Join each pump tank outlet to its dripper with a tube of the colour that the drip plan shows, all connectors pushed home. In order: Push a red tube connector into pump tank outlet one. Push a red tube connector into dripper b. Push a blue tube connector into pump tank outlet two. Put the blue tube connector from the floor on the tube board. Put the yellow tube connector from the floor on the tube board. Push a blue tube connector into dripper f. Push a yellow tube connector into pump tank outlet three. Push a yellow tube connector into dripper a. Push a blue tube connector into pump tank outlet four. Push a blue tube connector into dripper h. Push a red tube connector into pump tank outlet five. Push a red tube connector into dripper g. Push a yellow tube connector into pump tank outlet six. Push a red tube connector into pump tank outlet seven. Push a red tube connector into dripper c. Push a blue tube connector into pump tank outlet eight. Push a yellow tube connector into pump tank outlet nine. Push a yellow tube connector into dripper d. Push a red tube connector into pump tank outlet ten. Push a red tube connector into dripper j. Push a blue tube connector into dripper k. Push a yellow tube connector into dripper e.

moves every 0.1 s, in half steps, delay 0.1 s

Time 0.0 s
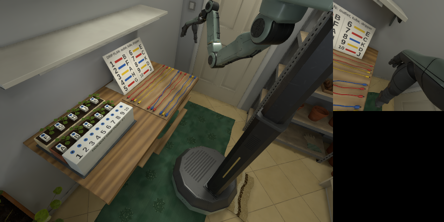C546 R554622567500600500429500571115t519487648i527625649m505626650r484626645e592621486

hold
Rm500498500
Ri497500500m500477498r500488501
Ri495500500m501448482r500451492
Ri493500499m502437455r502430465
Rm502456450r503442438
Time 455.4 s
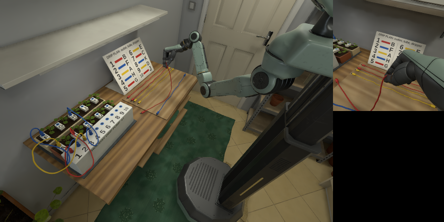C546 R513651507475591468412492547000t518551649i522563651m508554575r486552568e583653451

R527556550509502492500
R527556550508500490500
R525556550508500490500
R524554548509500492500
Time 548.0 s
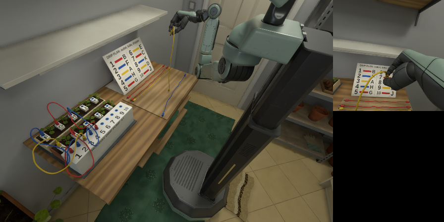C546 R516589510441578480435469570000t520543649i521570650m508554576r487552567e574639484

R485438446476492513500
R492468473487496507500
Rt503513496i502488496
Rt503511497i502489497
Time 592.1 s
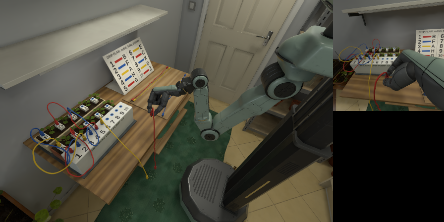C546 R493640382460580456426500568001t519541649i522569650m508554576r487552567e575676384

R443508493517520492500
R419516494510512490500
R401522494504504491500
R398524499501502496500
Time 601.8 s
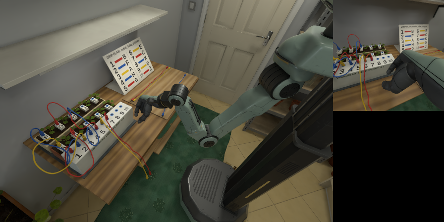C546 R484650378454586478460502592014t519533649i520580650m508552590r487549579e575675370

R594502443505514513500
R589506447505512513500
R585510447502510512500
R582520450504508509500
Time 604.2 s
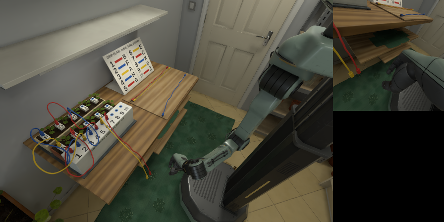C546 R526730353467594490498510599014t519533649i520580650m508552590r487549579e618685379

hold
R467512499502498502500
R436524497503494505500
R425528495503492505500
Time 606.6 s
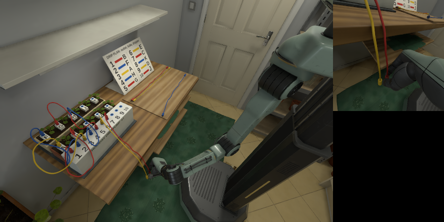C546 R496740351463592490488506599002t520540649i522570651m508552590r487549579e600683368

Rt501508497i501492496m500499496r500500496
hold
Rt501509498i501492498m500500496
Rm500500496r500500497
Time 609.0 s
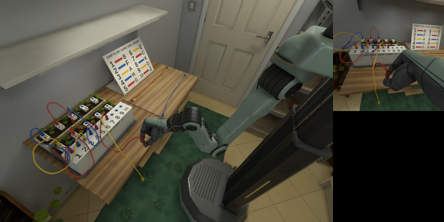C546 R487650350461587470439501579001t519542648i522569650m508554576r487552567e575674362

R470402502502486518500
R470402502502486520500
R470402504504486520500
R470402502504486518500
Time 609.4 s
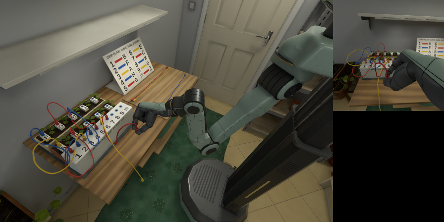C546 R480628351453582467431490572001t519542648i522569650m508554576r487552567e561666360

R472410504501490516500
R484444501500494510500
hold
R500500500500500502500
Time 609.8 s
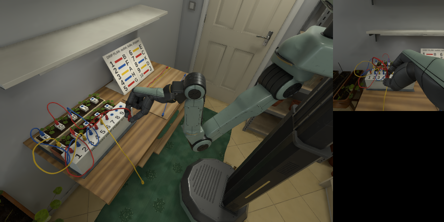C546 R476615351449579465428484568001t519542648i522569650m508554576r487552567e552660360

hold
hold
B503500500
B512500500
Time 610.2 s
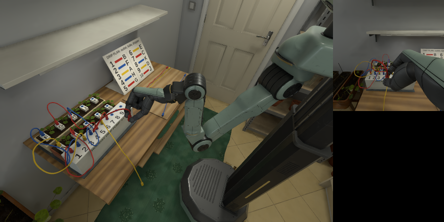C546 R476615351449579465429483568001t519542648i522569650m508554576r487552567e553660360

B525500500
B537500500
B545500500
R495502503 B550500501
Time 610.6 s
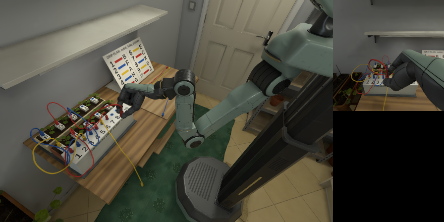C546 R462615358449579465429483568001t519542648i522569650m508554576r487552567e540660367

B553500501
B550500501
B544500500
B536500500
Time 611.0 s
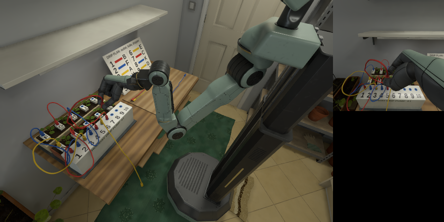C546 R442615369449579465428484568001t519542648i522569650m508554576r487552567e520660377

B525500500
B512500500
hold
hold
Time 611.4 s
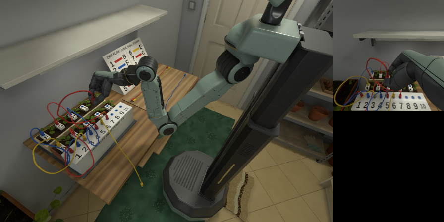C546 R436615372449579465428484568001t519542648i522569650m508554576r487552567e514660381

hold
hold
hold
hold
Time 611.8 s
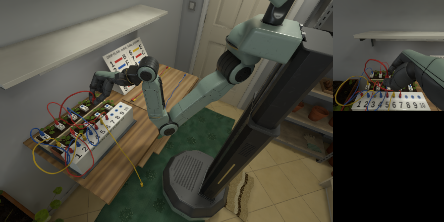C546 R437615372449579465428483568001t519542648i522569650m508554576r487552567e514660380

hold
hold
Rt503514496
R498502502
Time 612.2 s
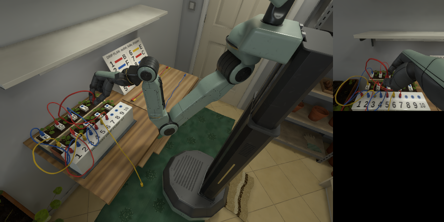C546 R437615371449579465428483568001t520542649i522569650m508554576r487552567e514660380

R487516517499500494500
R470538535498500488500
R459550547497500486500
R457550550499500486500
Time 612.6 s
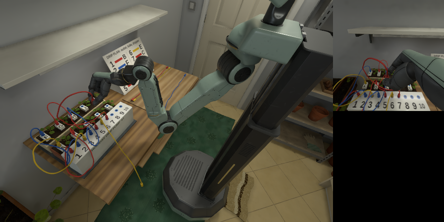C546 R431622378455582464427490568001t520542649i522569650m508554576r487552567e513661387

R462550545499500486500
R465552540498500488500
R467554537498500490500
R470554533500502492500
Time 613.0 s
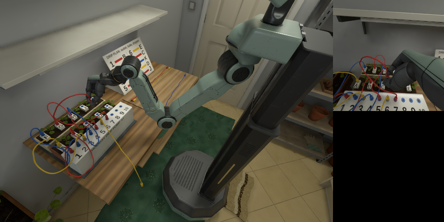C546 R424634387464585463426498568001t520542649i522569650m508554576r487552567e514662394

R473556528501502496500
R477556525500500498500
R478556521
R479556519
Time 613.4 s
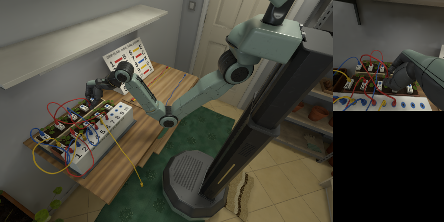C546 R418647393466586463426500568001t520542649i522569650m508554576r487552567e518665398

R481558516
R483556516
R488538511
hold
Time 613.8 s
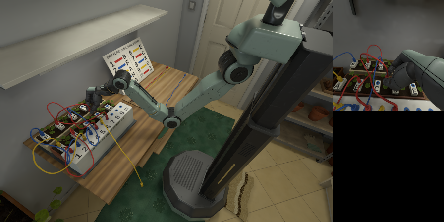C546 R414658396466586463426500568001t520542649i522569650m508554576r487552567e523668399

R500500502
hold
hold
R479506476498500500500
R460516455
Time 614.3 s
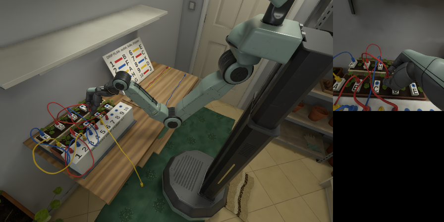C546 R414659396466586463427500568001t520542649i522569650m508554576r487552567e522668398

R468530462498500502500
R483538477
R494530493t501514496i503485495
R498516500
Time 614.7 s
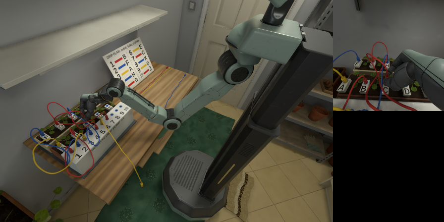C546 R407665389465586462426500568001t520542649i522569650m508554576r487552567e523668396

hold
hold
hold
hold
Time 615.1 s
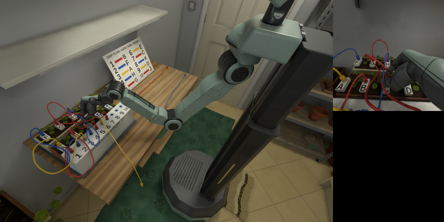C546 R407667389465585462427500568001t520541649i523568650m508554576r487552567e523669396

R502506500
R502512500
R502510500
R500504500
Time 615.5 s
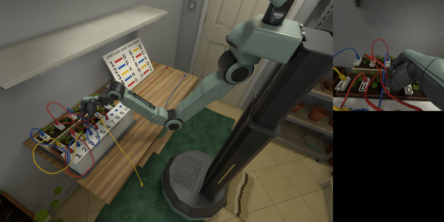C546 R407668389465585462427500568001t520541649i523568650m508554576r487552567e524669396

hold
R500500500
hold
Rt501519494i502481493
R500502500t502520493i503480492
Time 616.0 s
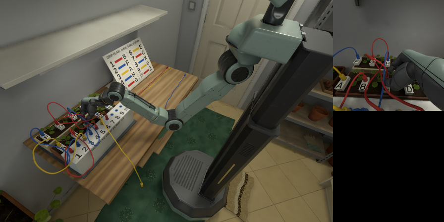C546 R407668389465585462427500568001t520541649i523568650m508554576r487552567e524669396

R500504500i503480492
R500506500
R500506500
R500508500500500498500
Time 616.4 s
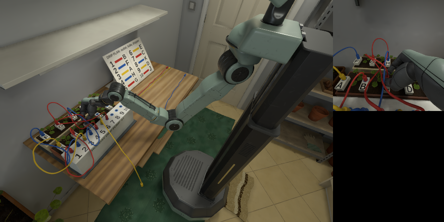C546 R407669389465585462427500568000t519542649i522568650m508554576r487552567e524669396

R500508500
hold
hold
R500498500
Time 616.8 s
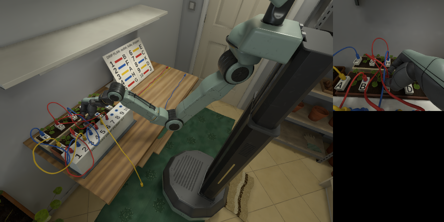C546 R407669389465585461427500568000t520542649i522568650m508554576r487552567e524669396

R500492502t502518494i503482493
R500490502t502517495
R500492500500500502500t502516495i502483494
hold
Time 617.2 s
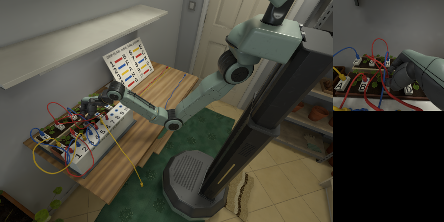C546 R407668389465585462427501568000t519542649i523568650m508554576r487552567e524669396

R498500500t502516495i502484494
R498504500
R498506500
R500510500t502515495
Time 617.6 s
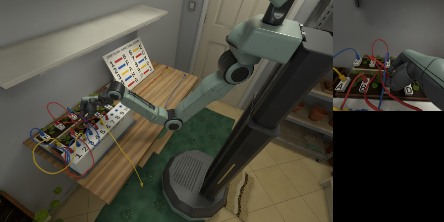C546 R407668389465585462427500568000t519542649i523568650m508554576r487552567e524669396

R500510500
Ri502485495
R500508500
hold
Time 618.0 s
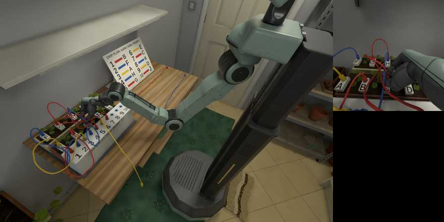C546 R407668389464585462427500568000t520541649i523568650m508554576r487552567e524669396

hold
R500500500
R500492500
R500488500
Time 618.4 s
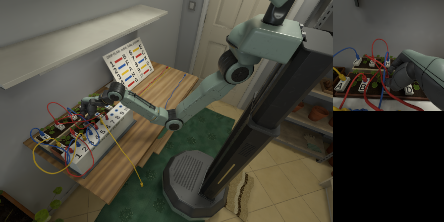C546 R407668389465585462427500568000t519542648i523568651m508554576r487552567e524669396

hold
hold
R502500500
R502502500
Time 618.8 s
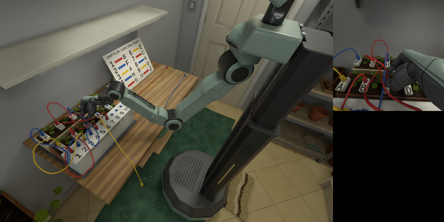C546 R407667389465585462427500568000t519542648i523568651m508554576r487552567e523669396

R500506500
R500508500
R500510500
R500508500
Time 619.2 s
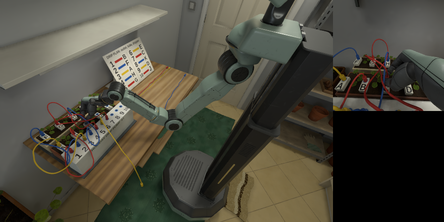C546 R407668389465585462427500568000t519542648i523568651m508554576r487552567e524669396

hold
hold
R500504502t502519494i502481493
R500508502500500498500t502520494i502480492
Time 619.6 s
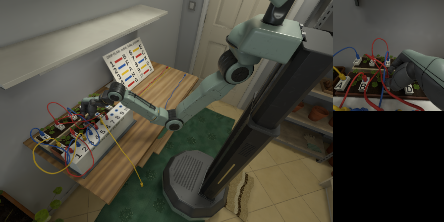C546 R407669389464585462427500568000t519542648i523568651m508554576r487552567e524670396

R500508500
R502510500
hold
hold
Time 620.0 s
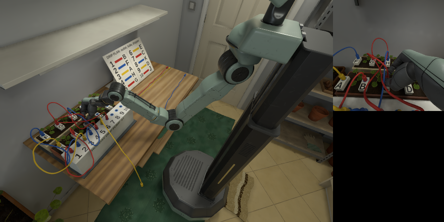C546 R408669389465585461427500568000t520542649i522568650m508554576r487552567e525670396

hold
R500510500t504532487i506469486m500500501r500500501
R500512500500500498500t506544478i509457476
R500520500t506545477i509457474
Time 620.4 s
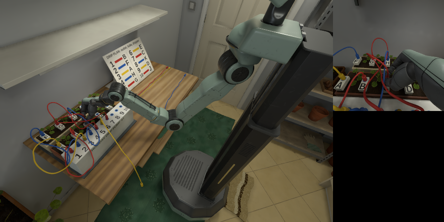C546 R408669389464585461427500568000t520542649i522567650m508554576r487552568e525670396

R502528500499500496500i509457474m500500499
R502538500501500494500i509456474r500500499
R504550499500500492500
R504550499
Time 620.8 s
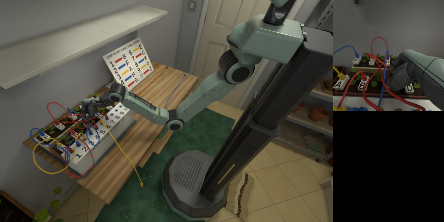C546 R408671389465585461427501568000t521543648i522568650m508554576r487552567e525670397

R502544500
R500528500501500496500
R498510500502500500500
R500504500
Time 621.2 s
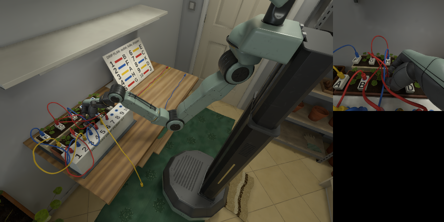C546 R408671389465585461427501568000t521543648i522568651m508554576r487552567e526670396

hold
hold
R500500502t504539481i508460478
R500494502500500500500t504535484i507463481
R500494502t503533486i506466483
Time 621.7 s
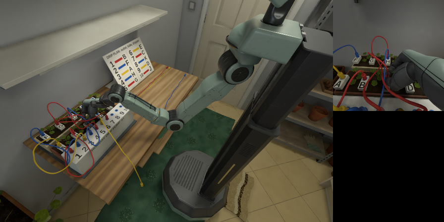C546 R407671389465585461427501568000t520543648i522568651m508554576r487552567e525670396

Rt503531487i506468485
Rt503530488i505469486
Rt503529489i505470487
Rt502522492i503477491
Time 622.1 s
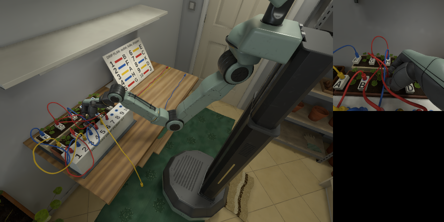C546 R407671389465585461427501568000t520542649i522568651m508554576r487552567e525670396

R500498502t501508498i501492498
Rt500501500i501500500
R502500502t501500500
Ri500500499
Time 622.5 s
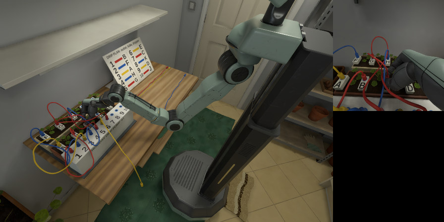C546 R407671389464585461427500568002t520540649i522570651m508554576r487552567e525670396

Rt500500499i500500499
R500500500t500499499i500502499
Rt500495499i499507499m500500502r500499503
Rt499493499i498508499m500496505r500497507
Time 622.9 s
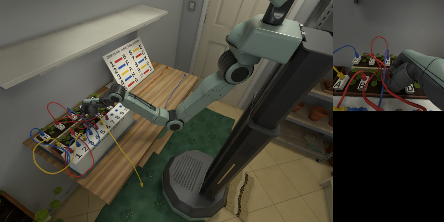C546 R407671389464585461427501568006t520538648i522572650m508554576r487551568e525670396

Rt500495500i499505500m500499508r500497508
R503498504t500499500m500500505r500499507
R518480519t500502501m500500503r500500505
R536456535i500499500m499502505
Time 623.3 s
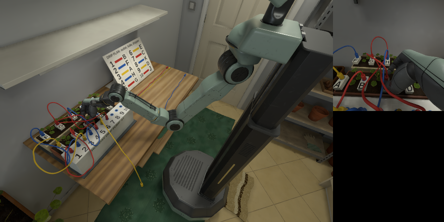C546 R409669391465585461427500568011t520534648i521578650m508552583r487549577e526670397

R541434542r500500502
R541420542m500501504
R545414542502500498500m500500502
R552418542504500497500t500502500i500499500m500499502
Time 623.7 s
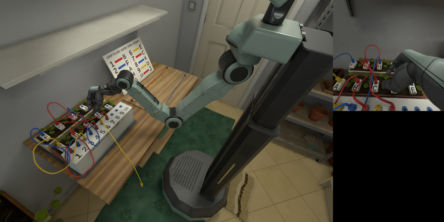C546 R419653400464585462427500568010t520536649i521577650m508553588r487549579e523669401

R561430549504498497500t500506500i500496500
R571444555i500496500
R578464559502496498500t500506500i500495500
R582480563502494498500t500505500i501495500
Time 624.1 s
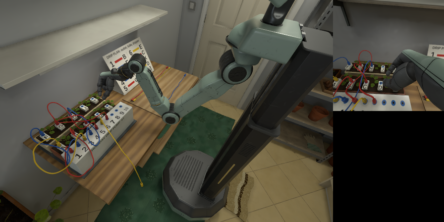C546 R434640411465586463426499567002t520542649i521573650m508552589r487549579e522668408

R587494564500494502500i501495500
R587502566499496506500t500504499i500497499
R586508568499496506500t500510497i501491497m500500497r500500498
R584510568501496506500t500499500i500499501m500500501r500500501
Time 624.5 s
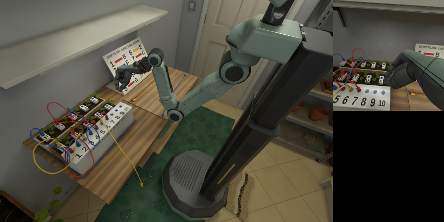C546 R453640426463585462424496565000t520548648i522566649m508553589r487549579e534673417

R582514569m500500501r500500501
R580516569500498502500i500502501
R578518572
R578520572
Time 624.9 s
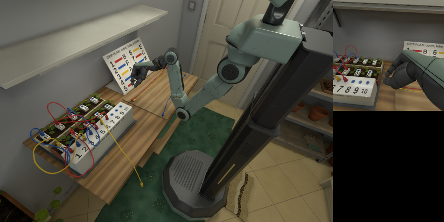C546 R471643441461584462423493564000t520545649i522567650m508552590r487549580e548677423

R576520570
R576520570502500500500
R574520572506500499500
R574520572508498498500
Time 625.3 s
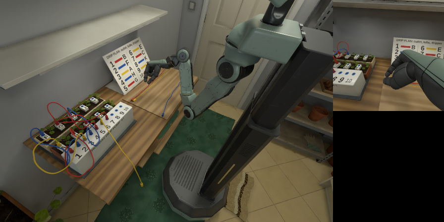C546 R488647457461584463423492564000t520545649i522568650m508552590r487549580e560679427

R572522573510498498500
R570522573513500495500
R566520574517500492500
R565520576519500492500
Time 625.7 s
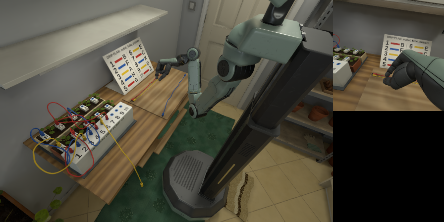C546 R504652474463588471422488562000t520545649i522568650m508552590r487549580e567679430

R561522577522500489500
R559522578525498485500
R557522578527496480500
R555524578528496478500
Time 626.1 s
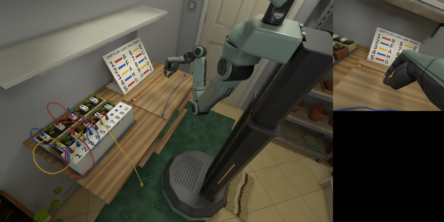C546 R519658492473595487420485558000t520545649i522568650m508552590r487549580e571678435

R551524579528494476500
R547522578525494474500
R544522577528494476500
R544524575530492477500
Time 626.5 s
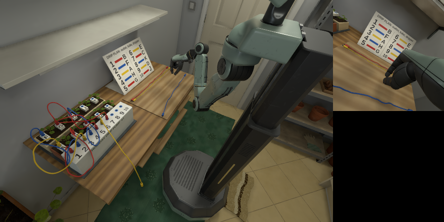C546 R531663510490599505415489551000t520545649i522568650m508552590r487549580e572675441

R544522573533492481500
R544524573535494482500
R544526573536494484500
R544526573536494484500
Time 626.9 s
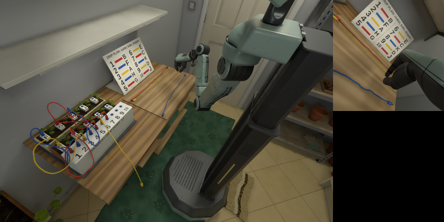C546 R541668527502596529410489543000t520545649i522568650m508552590r487549580e575676441

R544526575536494484500
R544526575536494484500
R544526573536494484500
R540524567534496485500
